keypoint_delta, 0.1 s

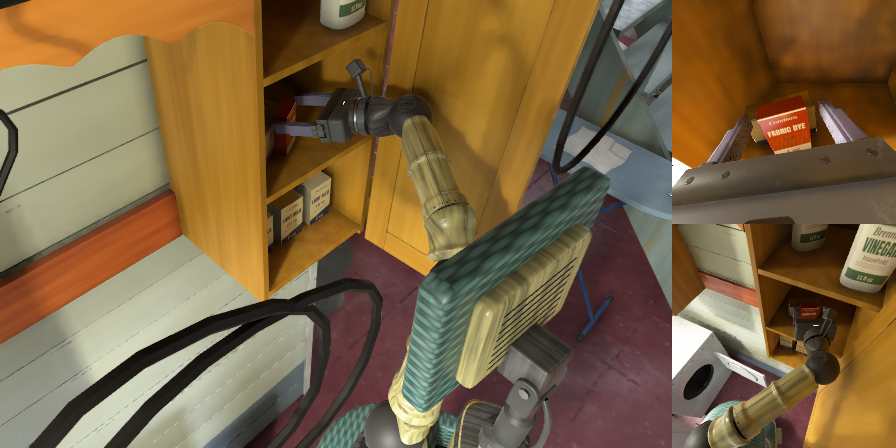R -41 626 904, -92 24 31, 32 0 95, 88. Camera 2366, 5 71 70, 100 -6 0

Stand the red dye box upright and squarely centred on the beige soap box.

R500513507503497485490496488
